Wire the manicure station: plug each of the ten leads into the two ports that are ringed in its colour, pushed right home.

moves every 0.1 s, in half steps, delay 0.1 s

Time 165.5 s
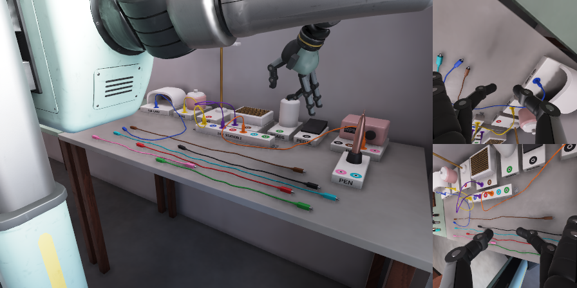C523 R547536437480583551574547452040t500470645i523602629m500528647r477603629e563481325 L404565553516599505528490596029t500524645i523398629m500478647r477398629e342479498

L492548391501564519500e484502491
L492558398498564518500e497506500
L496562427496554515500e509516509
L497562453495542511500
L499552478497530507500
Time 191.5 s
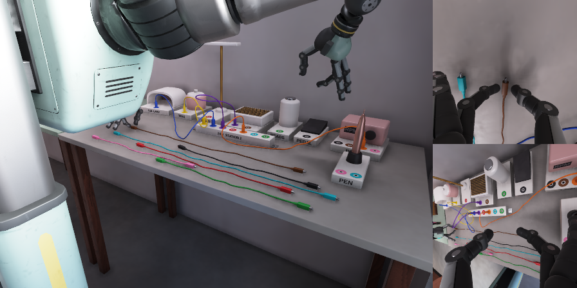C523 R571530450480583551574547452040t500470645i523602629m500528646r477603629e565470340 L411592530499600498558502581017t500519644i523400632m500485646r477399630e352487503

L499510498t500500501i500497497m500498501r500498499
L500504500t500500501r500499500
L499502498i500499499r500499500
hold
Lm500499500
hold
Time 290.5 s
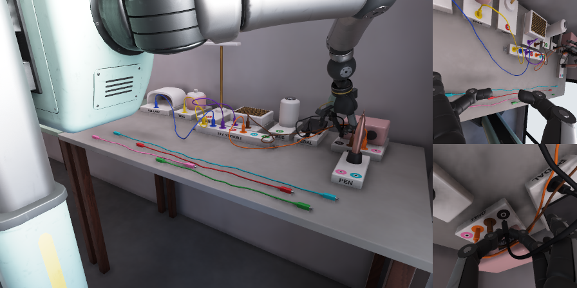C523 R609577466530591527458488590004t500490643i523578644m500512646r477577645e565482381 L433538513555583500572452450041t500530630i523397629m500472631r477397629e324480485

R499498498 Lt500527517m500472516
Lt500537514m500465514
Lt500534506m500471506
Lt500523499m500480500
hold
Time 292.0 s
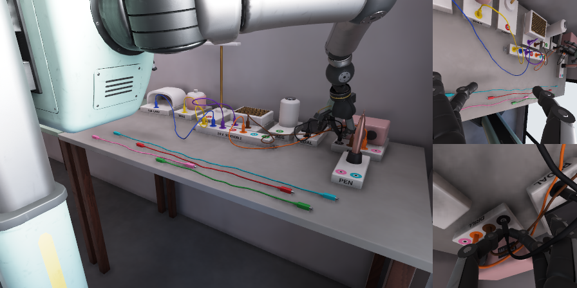C523 R608581466530592527458487590004t500490643i523578644m500512646r477577645e565484382 L433538513555583500572452450094t500558646i523397629m500447647r477397629e324480485

R498520497 Lt500493499m500512500
R497526495 Lt500493499m500511500
R497526495 L502500499t500492500m500511500
R498526494 Lt500492500m500512500
R498526494 Lt500491500m500512500
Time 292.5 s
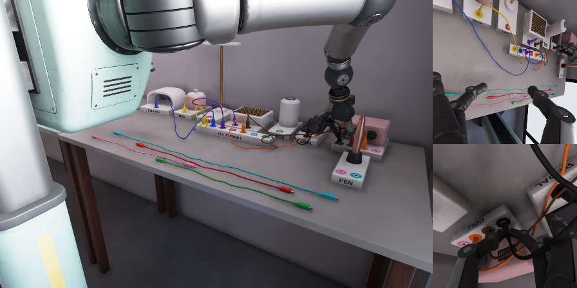C523 R608582467530591527458487590004t500492642i523578644m500514646r477577645e565485382 L433538512556583500572452450070t500550645i523397629m500462647r477397629e325480485

Rt500534475i500499501 Lt500491500m500505500
Lt500491500m500504500
Lt500491500m500502500
Lt500489500
Lt500498499i500501501m500504499r500501501
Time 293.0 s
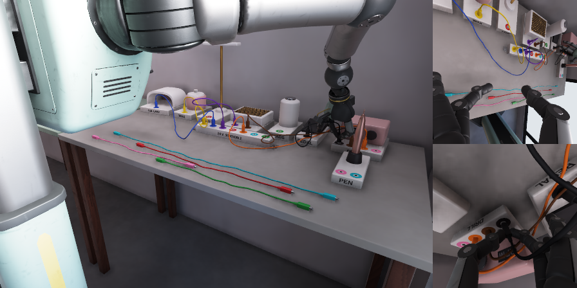C523 R608582467530591528458487590003t500494641i523577645m500515646r477577645e565486382 L433538512556583500572452450049t500538645i523397629m500471647r477397629e325480485

Lt500496499i500505504m500509498r500505504
L503498500t500498500i500501500m500501500r500501500
Lt500495500i500499499m500498500r500499499
Lt500498500m500499500
R498522494 Lt500497500m500497500
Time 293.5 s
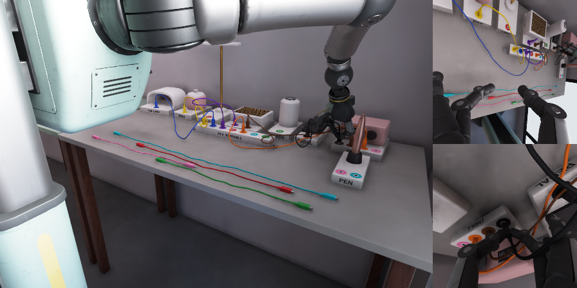C523 R608582467530591528458487590003t500494641i523577645m500515646r477577645e565486382 L433538513556583500572452450040t500532645i523398630m500474646r477398630e325480485

hold
R498522494500500503500
R501518492503500505500
R502512489510500508500
R504506488515500507500 L503498498
R505502489515500507500
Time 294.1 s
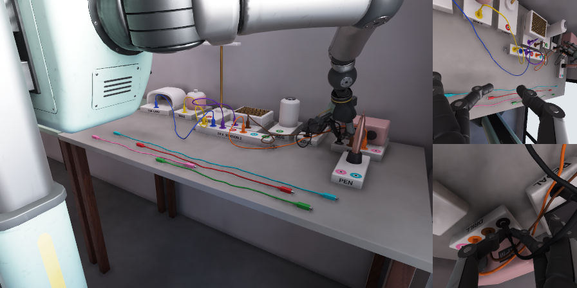C523 R608582466527590533459480589003t500494641i523577645m500515647r477577645e566486379 L433538513555583500572452450040t500530645i523397629m500472646r477397629e325480485

R503506490509500506500
R500510493
R498516494
R498520494
R501522494
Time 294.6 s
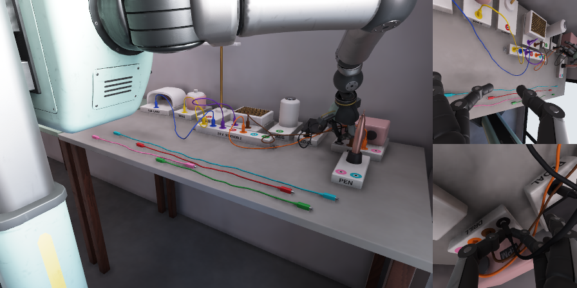C523 R609582466525589539459473587003t500494640i523577645m500515647r477577645e567488373 L433538513556583500572452450040t500530645i523397629m500472646r477397629e325480485

R501524494
R499524491t500531478m500445450
R496522491
hold
R499520491
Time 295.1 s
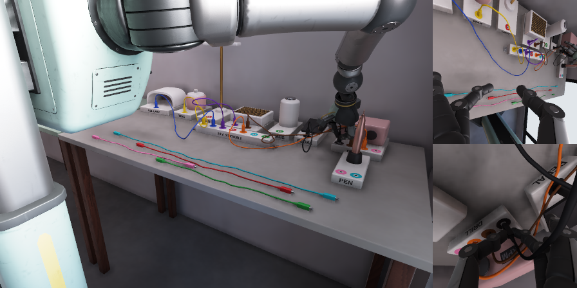C523 R609583466525589539459473587002t500497639i523577645m500517647r477577645e567488373 L433538513555583500572452450040t500530645i523397629m500472646r477397629e325480485

hold
hold
hold
R498514494
R499508496
R500502497
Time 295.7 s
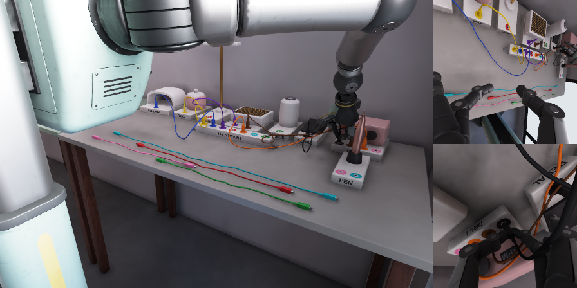C523 R609583466525589539459473587002t500497639i523577645m500517647r477577645e567488373 L433538513555583500572452450040t500530645i523397629m500472646r477397629e325480485

R500498497
R500498497
R500498497m500443448
hold
hold
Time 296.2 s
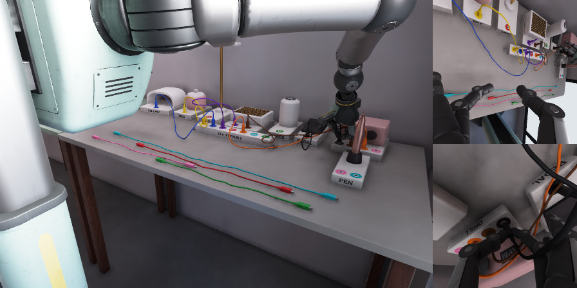C523 R609583466525589538459474588003t500496639i523577645m500517647r477577645e567488373 L434538513555583500572452450040t500530645i523397629m500472646r477397629e325480485

Rt500526482i500503499m500446454r500503499
Rt500512494i500512494m500462477r500512494
Rt500493503i500517490m500488495r500515492
Rt500486505i500516490m500500499r500518489
Rt500486505i500513491r500515489
Rt500488504i500510492r500510492
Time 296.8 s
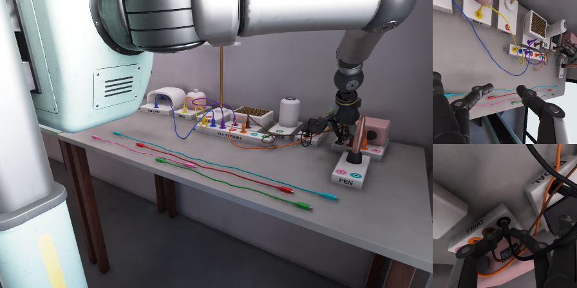C523 R609582466525589538460474588010t500487643i523594636m500516647r477595635e567487373 L434538513555583500572452450040t500530645i523397629m500472646r477397629e325480485

Rt500494502
Rt500499500r500504496
Ri500504497
Rt500502499
R499494498i500503497r500502498
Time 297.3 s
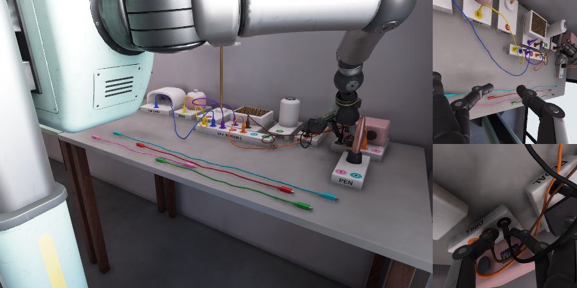C523 R609583466525589538460474588018t500481645i523601631m500517647r477599632e567488373 L434538513555583500572452450040t500530645i523397629m500472646r477397629e325480485

R499488498t500501500i500501499
R499486498
hold
Rr500503498
hold
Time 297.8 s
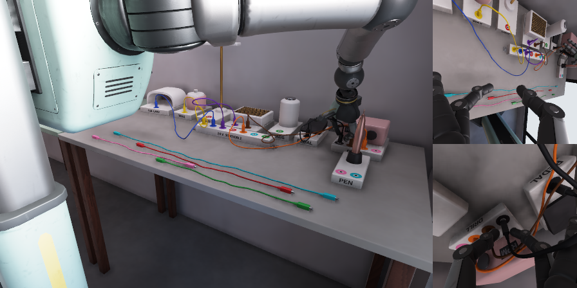C523 R609581466525589538459474588017t500482645i523603629m500517647r477598633e567487373 L434538513555583500572452450040t500530645i523397629m500472646r477397629e325480485

Rr500504496
hold
hold
Rt500504500m500496500
Rt500505500m500495500
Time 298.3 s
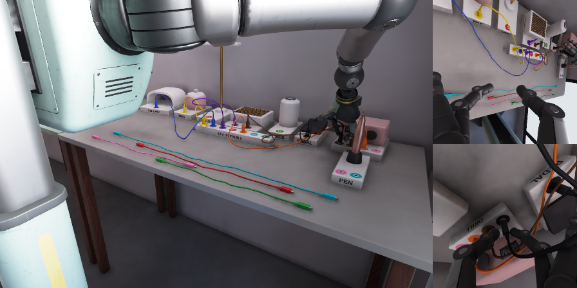C523 R609581466525589538459474588017t500482645i523603629m500517647r477602629e567487373 L434538513555583500572452450040t500530645i523397629m500472646r477397629e325480485

Rt500505500m500495500
Rt500505500m500499500
Rt500505500m500501500
Rt500508496i500499501m500486494r500499501
Rt500524487i500495504m500462477r500496503
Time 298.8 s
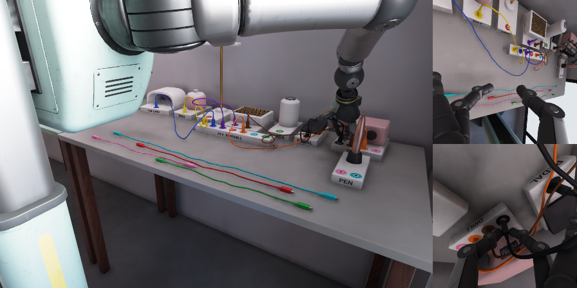C523 R609581466525589538460474588008t500488645i523603629m500514647r477602629e567487373 L434538513555583500572452450040t500530645i523397629m500472646r477397629e325480485

Rt500535475i500494505m500448456r500494505
Rt500538471i500494505m500446449r500494505
Ri500494505m500447450r500494505
Ri500494505r500494505
Ri500493505r500493504
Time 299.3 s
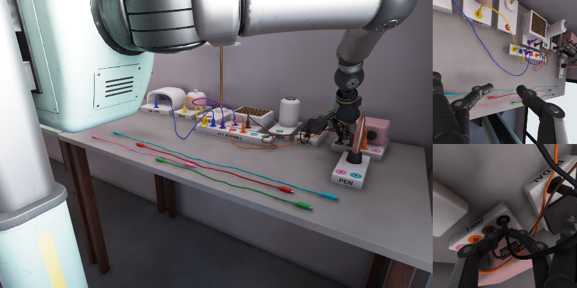C523 R609581466525589538460474588004t500490643i523595635m500512646r477595635e567487373 L434538513555583500572452450040t500530645i523397629m500472646r477397629e325480485

Rt500536473i500493504r500493504
Rr500493504
Ri500494503r500493504
R499494498i500493504r500494504
Ri500493504r500493503
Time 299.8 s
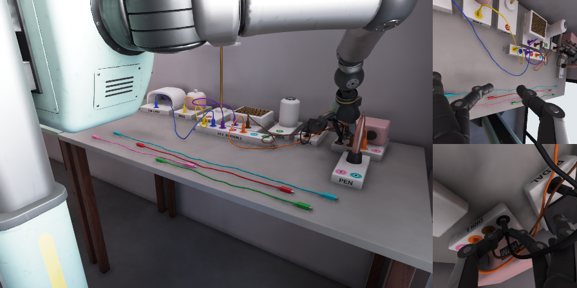C523 R609581466525589538459474588004t500490643i523585642m500512646r477584642e567487373 L434538513555583500572452450040t500530645i523397629m500472646r477397629e324480485

Ri500494503r500494503
hold
hold
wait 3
R499498498
hold
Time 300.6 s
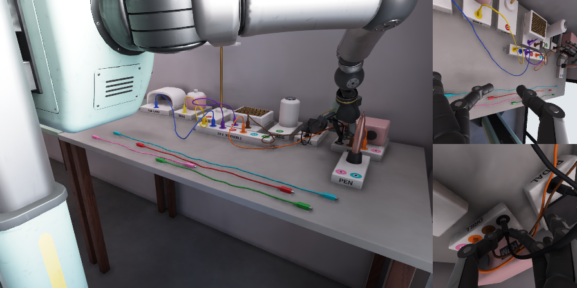C523 R609581466525589538459474588004t500490643i523579645m500512646r477578645e567487373 L434538513555583500572452450040t500530645i523397629m500472646r477397629e324480485

R496500498
R496504498
R496510498
R498514497
R498518497
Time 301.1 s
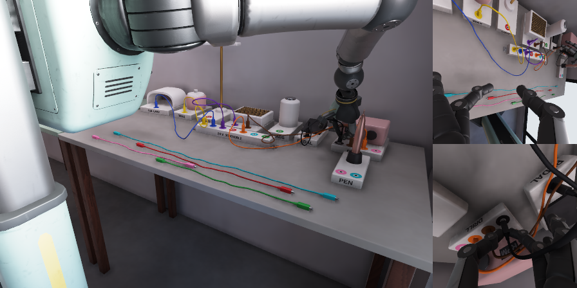C523 R609581466525589538460474588004t500490643i523579645m500512646r477578645e567487373 L434538513555583500572452450040t500530645i523397629m500472646r477397629e325480485

R498522497
R498522497
R495522496498498501500
R492520496
R494520495
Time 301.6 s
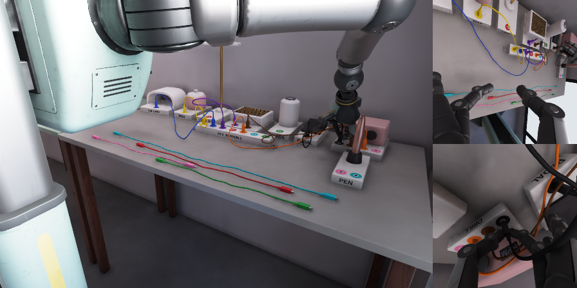C523 R609582466525589539459473587003t500492642i523579645m500513646r477578645e567488373 L433538513555583500572452450040t500530645i523397629m500472646r477397629e325480485

hold
R498518494t500532477i500499501m500445449
hold
hold
hold
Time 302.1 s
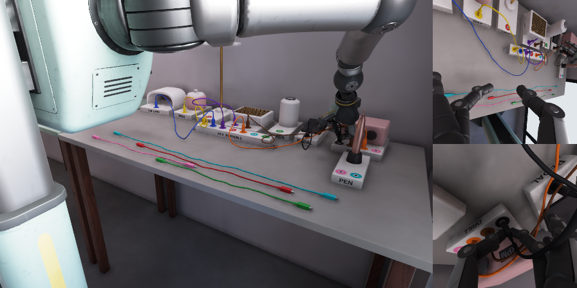C523 R609582466525589539459473587003t500494640i523579645m500514647r477578645e567488373 L433538513555583500572452450040t500530645i523397629m500472646r477397629e325480485

hold
R497518492502500503500i500501499
R500520490508500504500
R500522490
R499524491i500499500m500444448e499506506
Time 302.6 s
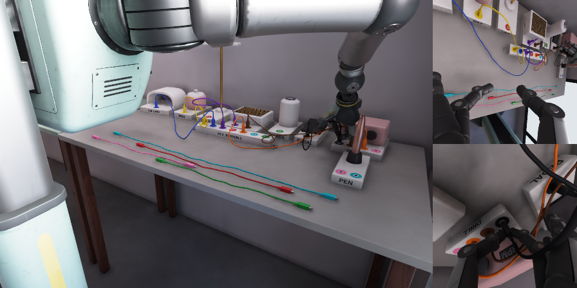C523 R609582466524587543459469586003t500494640i523579645m500515647r477578645e568489370 L433538513555583500572452450040t500530645i523397629m500472646r477397629e325480485

R497522492498500501500e499500508
R494522492e499504506
Rt500525483m500452453
hold
Rt500486509i500525484m500502502r500525484
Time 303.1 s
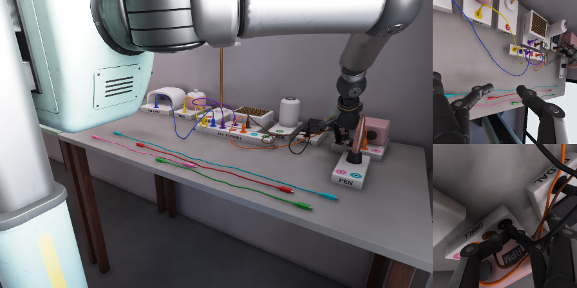C523 R610585466524587543460469586000t500501636i523577645m500507645r477578645e568489370 L434538513555583500572452450040t500530645i523397629m500472646r477397629e325480485

R492506496t500489509m500498502
Rt500487507m500497501
Rm500494500
Rm500494499
Rt500497501m500494500
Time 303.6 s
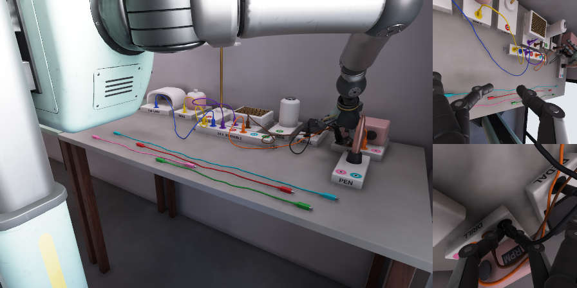C523 R610584466524587543460468586000t500490644i523601630m500506647r477602630e568489370 L434538513555583500572452450040t500530645i523397629m500472646r477397629e325480485

Rt500513494i500498501m500479488r500499501
Rt500528484i500495504m500460468r500496503
R499498498500500500500t500539471i500494505m500450445r500494505
Ri500494505m500451446r500494505
Rt500536473i500494505r500494505
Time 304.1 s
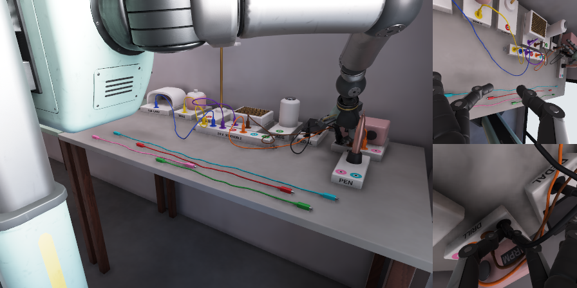C523 R610584466524587543460468586000t500492643i523598632m500502646r477599632e568489370 L434538513555583500572452450040t500530645i523397629m500472646r477397629e325480485

Ri500493505r500494505
Ri500493504r500493505
Ri500493504
Rt500534474i500494504
Rt500528480i500499501m500457458r500501499
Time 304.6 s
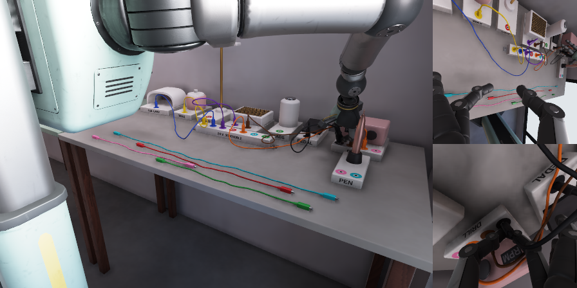C523 R610584466524587543460468586000t500493642i523588639m500502646r477590639e568489370 L434538513555583500572452450040t500530645i523397629m500472646r477397629e324480485

Rt500507495i500508495m500483486r500508494
Rt500483502i500513491m500516499r500510493
Rt500478503i500513491m500525501r500510492
Ri500510492r500508494
Rm500520502
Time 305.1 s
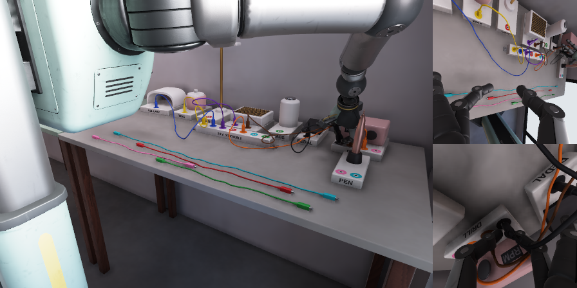C523 R609584466524587544460468586018t500481643i523599632m500517646r477599632e568489370 L434538513555583500572452450040t500530645i523397629m500472646r477397629e324480485

Rt500488501m500509500
Rt500489501i500503497
Rt500488501
Rt500488502r500502498
Rt500487502
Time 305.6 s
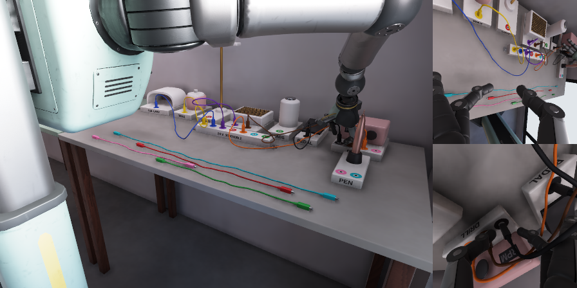C523 R609583467524587544459468586037t500475643i523600631m500529646r477601631e568489370 L433538513555583500572452450040t500530645i523397629m500472646r477397629e324480485

Rm500500501
R503494490t500487503
R502478489t500487503
R501450492t500489502m500499500
R495424493
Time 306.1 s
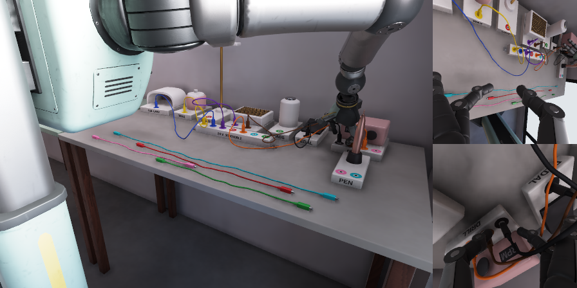C523 R609581466524587543460468586046t500466646i523600631m500529647r477601631e568488369 L434538513555583500572452450040t500530645i523397629m500472646r477397629e325480485

R491408494t500505499
R488398494t500508499e496454481
R491406494t500508499e495456489
R495418496e495464496
R499426498t500503500e494470499
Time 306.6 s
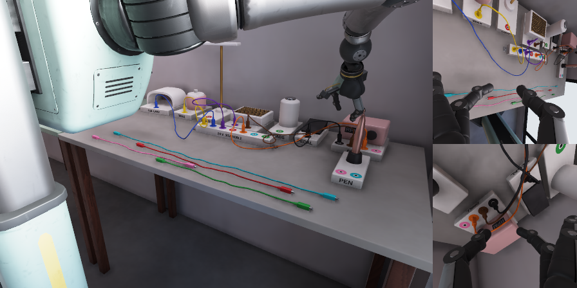C523 R607556464524587544460468586043t500468645i523601631m500528647r477601631e567476363 L434538513555583500572452450040t500530645i523397629m500472646r477397629e325480485

R502426499t500502500e493470505
R502424499e492468506
R499426498
R497448500
R497478500
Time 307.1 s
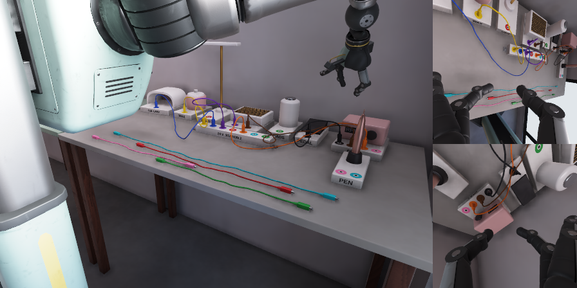C523 R607536464524587544460468586041t500470645i523601631m500528647r477601631e566468362 L434538513555583500572452450040t500530645i523397629m500472646r477397629e325480485

R500496500
hold
hold
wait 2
R498500497
hold
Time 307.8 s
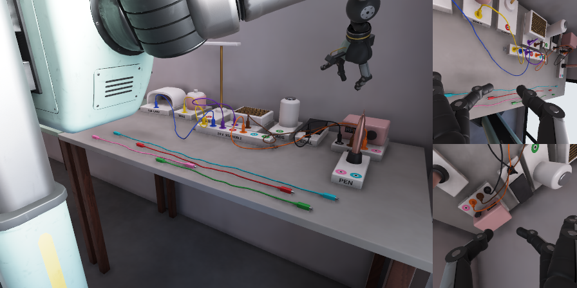C523 R607535465524587543460468586041t500470645i523601631m500528647r477601631e565468363 L434538513555583500572452450040t500530645i523397629m500472646r477397629e325480485

R499500498
hold
hold
R496512498496500498500
R493526497490498497500
R492542499484498494500
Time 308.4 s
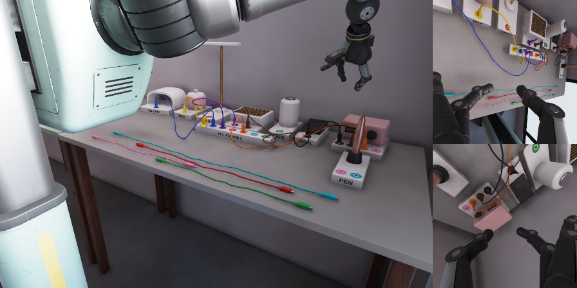C523 R607537464524587542460470586041t500470645i523601631m500528647r477601631e565468363 L434538513555583500572452450040t500530645i523397629m500472646r477397629e325480485

R492554499480498492500
R489570498479498491500
R488582496480498492500
R488590496483498493500e493522553
R492586499485498493500e493526549
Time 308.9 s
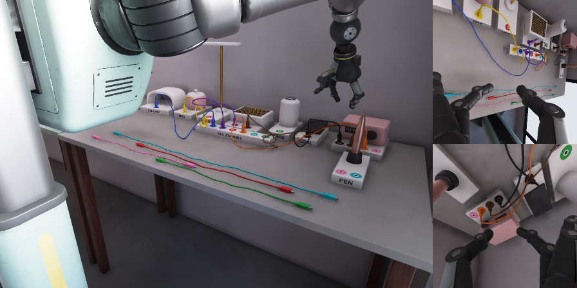C523 R605554464529592527456488589041t500470645i523601631m500528647r477601631e565472374 L434538513555583500572452450040t500530645i523397629m500472646r477397629e325480485

R494576499489498495500e498542538
R497558500493498497500e501548529
R500542500e500534517
R502532499e499522516
R502518499e498510511
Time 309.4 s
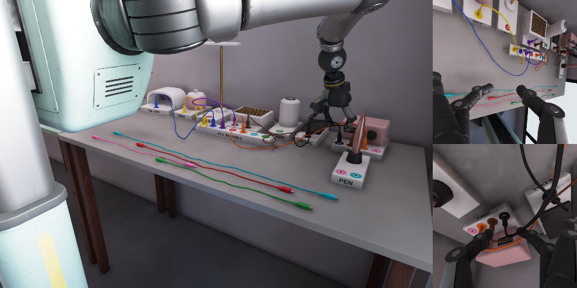C523 R604574465532593519455498589041t500470645i523601631m500528647r477601631e564481383 L434538513555583500572452450040t500530645i523397629m500472646r477397629e324480485

R500508500
R499502498
Ri500504496
hold
Ri500505495
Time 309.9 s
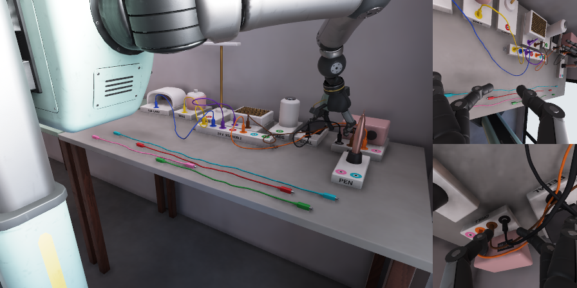C523 R604576465532593519455497589041t500470645i523601630m500528647r477601631e564482383 L434538513555583500572452450040t500530645i523397629m500472646r477397629e324480485

Ri500505495
hold
hold
hold
R502504499500498500500t500501500i500502498m500499500r500502498
R504510502500496500500t500505500i500500499m500495500
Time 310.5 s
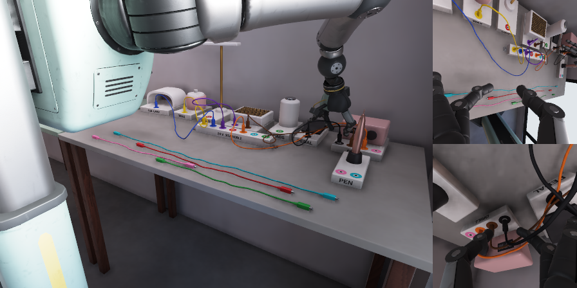C523 R604576465532593519455497589041t500470645i523603629m500528647r477601631e564482383 L434538513555583500572452450040t500530645i523397629m500472646r477397629e324480485

R507514503500496500500t500506500i500499500m500494500
R507514503500496500500m500494500r500502498
R510516503t500506500m500494500
R511516505t500505500m500494500
R508512504t500505500m500494500
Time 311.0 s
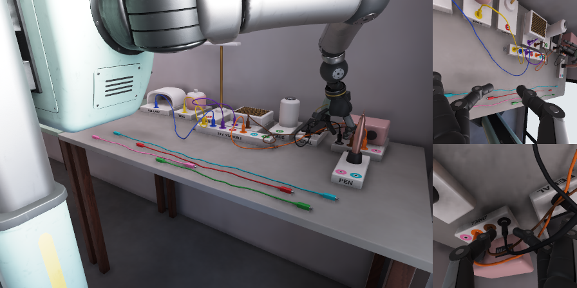C523 R607581466531593520452497588025t500478645i523598633m500520647r477600631e563485386 L434538513555583500572452450040t500530645i523397629m500472646r477397629e324480485

R506506501t500505500m500494500
Rt500505500m500494500
Rt500505500m500494500
Rt500505500m500494500
Rt500505500m500494500
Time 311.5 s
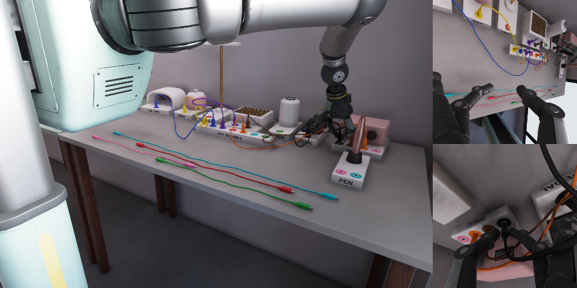C523 R607582467532593520452497588011t500484645i523598633m500513647r477600631e563486387 L434538513555583500572452450040t500530645i523397629m500472646r477397629e324480485

Rt500503500m500499499
Rt500517492i500503497m500474486r500501499
Rt500532481i500500499m500455466r500498502
Rt500541470i500497502m500446447r500495504
Rt500539471i500496503r500493505
